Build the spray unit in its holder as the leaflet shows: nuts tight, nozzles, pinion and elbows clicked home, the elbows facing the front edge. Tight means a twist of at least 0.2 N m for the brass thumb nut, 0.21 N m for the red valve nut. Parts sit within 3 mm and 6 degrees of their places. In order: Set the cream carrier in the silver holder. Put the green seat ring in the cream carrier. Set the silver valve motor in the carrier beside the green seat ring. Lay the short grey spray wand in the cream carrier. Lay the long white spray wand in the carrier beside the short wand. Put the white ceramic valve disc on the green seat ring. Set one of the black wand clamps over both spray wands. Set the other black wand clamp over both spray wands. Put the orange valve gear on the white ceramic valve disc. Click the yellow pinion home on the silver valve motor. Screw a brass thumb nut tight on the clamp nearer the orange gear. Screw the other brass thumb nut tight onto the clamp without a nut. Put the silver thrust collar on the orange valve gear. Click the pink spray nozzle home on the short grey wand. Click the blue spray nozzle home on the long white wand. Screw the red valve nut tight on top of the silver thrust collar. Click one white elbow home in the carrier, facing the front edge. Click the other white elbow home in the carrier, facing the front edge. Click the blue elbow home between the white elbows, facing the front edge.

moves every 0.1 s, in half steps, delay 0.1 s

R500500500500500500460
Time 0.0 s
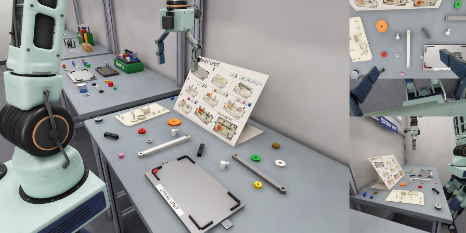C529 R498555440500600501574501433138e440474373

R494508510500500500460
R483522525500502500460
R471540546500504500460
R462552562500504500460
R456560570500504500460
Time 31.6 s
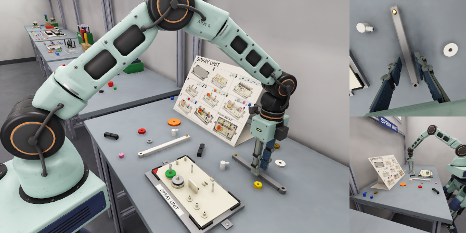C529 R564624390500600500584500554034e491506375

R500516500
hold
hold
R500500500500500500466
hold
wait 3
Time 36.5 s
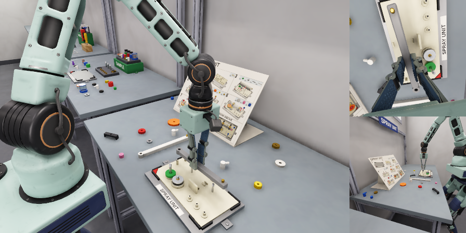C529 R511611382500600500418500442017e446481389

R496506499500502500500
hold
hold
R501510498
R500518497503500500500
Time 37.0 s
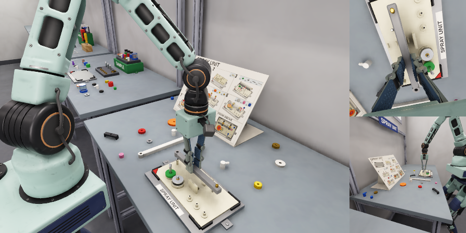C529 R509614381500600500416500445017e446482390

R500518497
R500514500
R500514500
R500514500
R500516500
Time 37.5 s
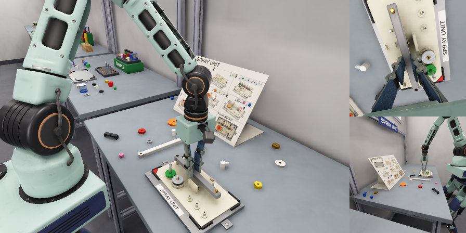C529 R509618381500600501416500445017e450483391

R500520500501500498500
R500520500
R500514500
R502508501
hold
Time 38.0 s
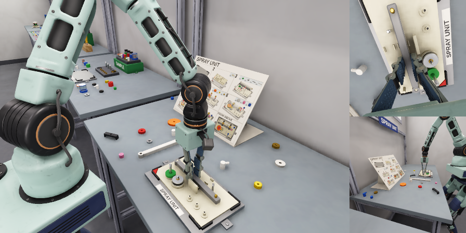C529 R509623381500600502416501445017e453485392

hold
R500502500502502501510
R500502500502502501508
R500502500
hold
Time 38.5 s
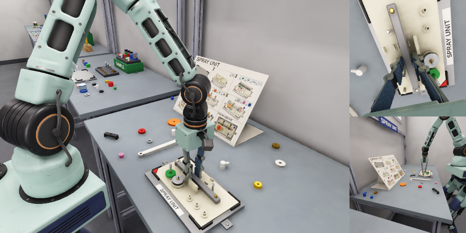C529 R509623381501600501416501446024e453485392

R500488500
R500468500
R495448506500494500500
R490436515500484500500
R479444534499464502509e446474477
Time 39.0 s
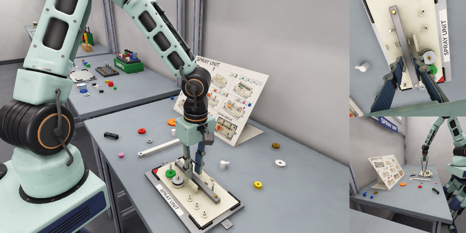C529 R508617382500600502417501445025e449482389

R462472557499442502500
R452496572497426500500
R450506576498422499500
R450508576500422500500
R449506575500422503500
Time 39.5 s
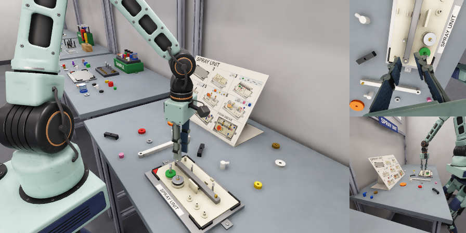C529 R498610397500600500457501410034e437477384

R449506578500422503500
R450506576500422500500
R452508575501426498500
R453510570502430501500
R460516558502446501500
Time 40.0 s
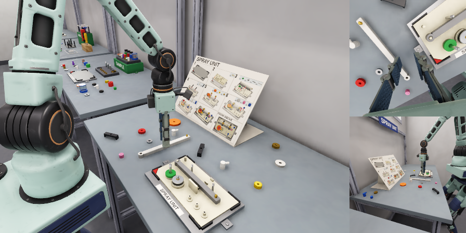C529 R485612418500600500529499404034e434477386

R475522539502470501500
R487520518
R496510507
hold
hold
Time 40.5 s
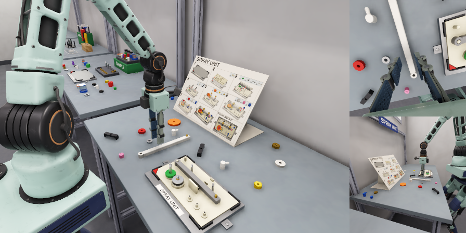C529 R478616427500600500553500415034e433480391

R501500498500500500500
R504508501
R509522505
R512534508e511520533
R509538505
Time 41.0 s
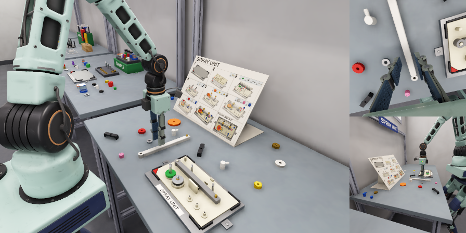C529 R479619427500600500553500415034e435481393

R505536504
R500530500
R501522498
hold
R500502500
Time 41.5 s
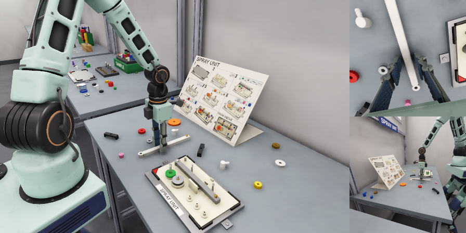C529 R480627428500600500553500415034e438486399

hold
R500500500500500500466
hold
hold
hold
hold
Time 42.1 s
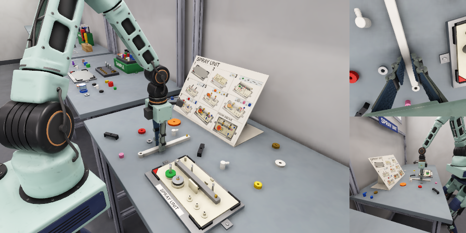C529 R480627428500600500553500415018e438486400

hold
R500490500
R500474500
R500462500
R500462500
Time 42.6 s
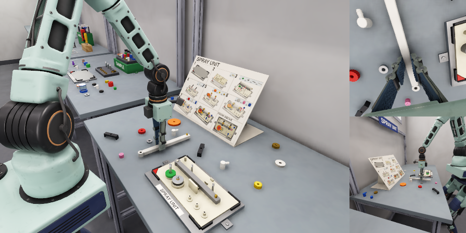C529 R480625428500600500553500415017e437484398

R500474500
hold
hold
R500500500
hold
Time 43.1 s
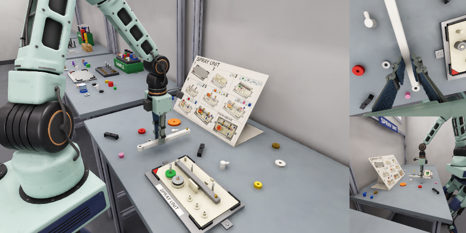C529 R480619428500600500553500415017e435482394

R501488498
R503466497501502498500
R514454483501520498500
R534458458500548500500
R551474438499568502500
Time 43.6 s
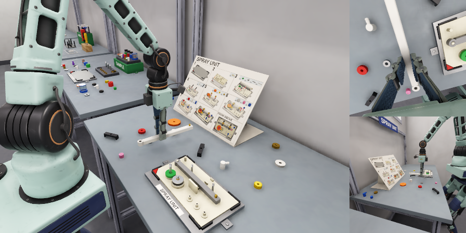C529 R483612425500600500543500410017e433479390

R560488430500578500500
R561498429498582499500
R560502427498582499500e517510514
R561502429498582499500e520512520
R561500429498582499500e526514519
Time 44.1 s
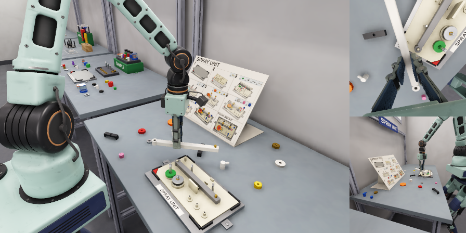C529 R499610406499600500470500405017e437479388

R561500429498580499500e531516519
R557504430498576499500e536520520
R548512441500560497500e536522520
R533520462500534497500e533520517
R517520480498514499500
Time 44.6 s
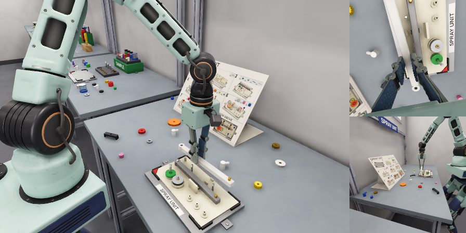C529 R514612388500600501418500443017e446484393

R505510494
hold
hold
R500500500
R500504500
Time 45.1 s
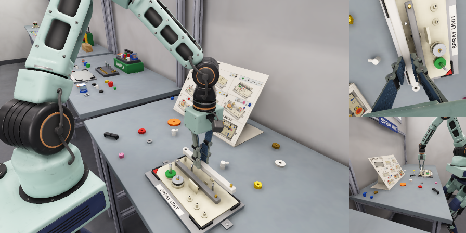C529 R515614387500600500416500446017e449486395

R500512500
R499518502
R499516502
R500512500
R500512500503500500500
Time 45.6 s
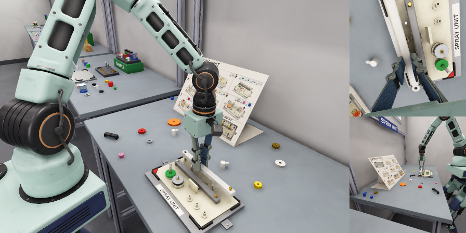C529 R515617387500600500416500446017e451487396

R500516500
R501520498500500500500
R500520500
R500516503
R500512500
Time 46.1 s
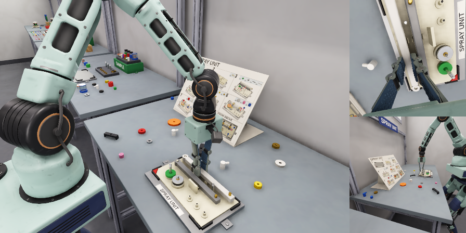C529 R515622387500600501416500446017e454489397

hold
hold
R500504500500500500510
R500504500500500500505
hold
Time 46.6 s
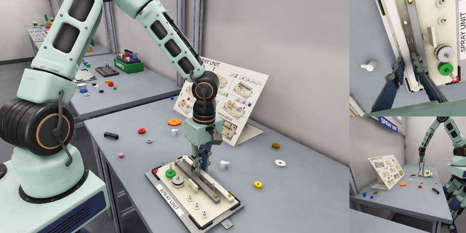C529 R515623387500600501416500446019e455489397

hold
hold
hold
R502486501
R504462501
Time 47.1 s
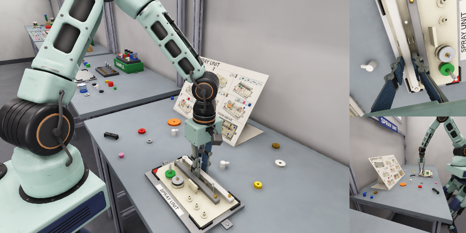C529 R515624387500600501416500446022e455490397

R527452505498494499528
R562458514497486497500
R591472520495480496500
R604486520495478496500
R608496519495478496500
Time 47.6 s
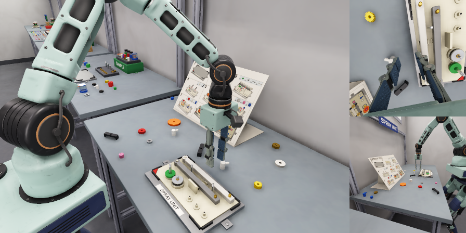C529 R527614390502600499421501438040e456490398

R608498522495476496500
R607498523495476496500
R610498523497476495500e562558508
R610498523498478493500e562560501
R610496523498478493500e565562492
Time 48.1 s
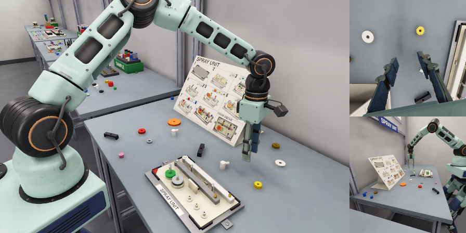C529 R556613396505600495437499423050e473505402

R608498522498478493500e566566485
R607502523500476494500e568572476
R588508520500482494500
R559520514501490496500
R530520508
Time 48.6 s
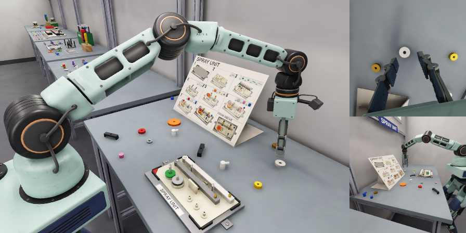C529 R585613402510599494454499411050e491524397

R513510503
hold
hold
hold
R497516500
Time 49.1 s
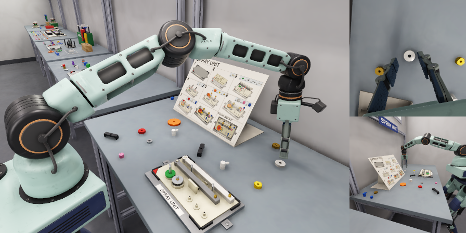C529 R588615402511599495454500411050e494528396

R492532501
R492540501
R494540500
R500534500
R501526498
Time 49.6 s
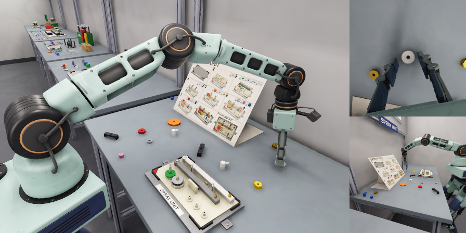C529 R586624403511599495454500411050e494530397

R501514498
hold
hold
R500498500498500499460
R500500500498500499460
R500500500500500500460
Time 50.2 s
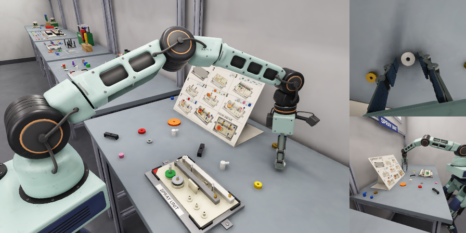C529 R587627402511599495454500411050e495532398

R501500498500500500460
R501500498500500500466
hold
R500496500
R500482500
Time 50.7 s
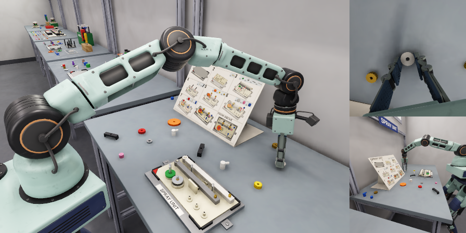C529 R587627402511599494454500411033e495532398

R500466500
R500462500
R500468500
R500482500
hold
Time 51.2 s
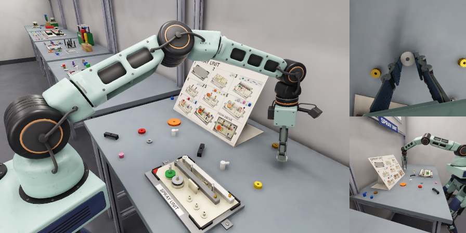C529 R587619402511599494454500411032e494528397

R500500500
hold
R499496502
R496476499
R489456498500504500500
R457452492500514500500
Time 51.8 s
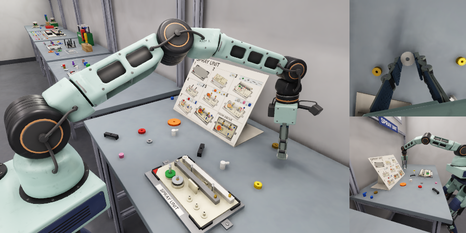C529 R587617402511599494454500411032e493527397

R424462487499524502500e436430529
R402474485499530502500e422428536
R394488483499534502500e419434530
R392496481499536502500e421442522
R389496481499536502500e422448517
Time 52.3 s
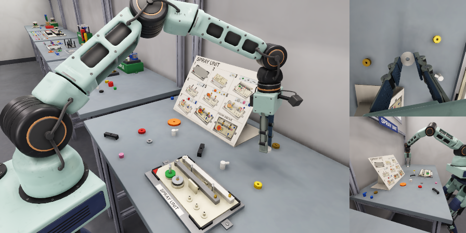C529 R567608399510599492436501423032e476509403

R392494481499536502500e423452513
R392494481499536502500e424456509
R394496483500536503500e425460504
R391496483500536503500
R391496483499534502500
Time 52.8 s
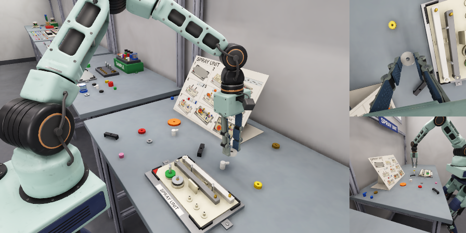C529 R537607394507599490414501448032e454495405

R391496483499534502500
R394494483499536502500
R394496483499536502500
R395498484499534502500
R402500485499530502500e429484484
